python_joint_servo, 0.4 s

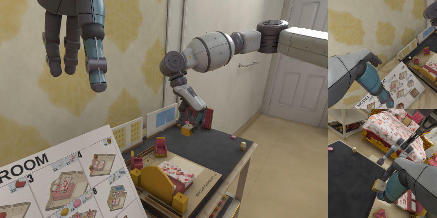R joints 130 22 -110 97 -56 90 56, 615 -7 955, 13 2 -99, -97 -21 -13, 17, tips 21 31 153, 23 82 154, 9 55 79. L joints 89 108 -32 132 98 -74 33, 464 451 1228, 0 0 -100, -100 0 0, 119, tips 22 14 152, 30 -130 154, 6 -130 154. Torso joints 423. Base. Camera 130 564 1287, 70 -63 -34, -65 -76 5
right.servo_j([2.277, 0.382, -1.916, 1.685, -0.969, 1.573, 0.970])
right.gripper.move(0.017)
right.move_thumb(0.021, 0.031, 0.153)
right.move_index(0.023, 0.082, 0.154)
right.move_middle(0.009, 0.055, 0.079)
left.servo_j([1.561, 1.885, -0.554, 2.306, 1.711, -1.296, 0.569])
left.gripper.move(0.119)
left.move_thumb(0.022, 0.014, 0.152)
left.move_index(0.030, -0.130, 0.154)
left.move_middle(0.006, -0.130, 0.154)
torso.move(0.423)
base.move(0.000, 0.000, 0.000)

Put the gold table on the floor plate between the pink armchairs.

right.servo_j([2.229, 0.187, -1.879, 1.466, -0.945, 1.592, 0.987])
right.gripper.move(0.002)
right.move_thumb(0.022, 0.047, 0.149)
right.move_index(0.025, 0.067, 0.150)
left.servo_j([1.564, 1.887, -0.555, 2.306, 1.714, -1.293, 0.568])
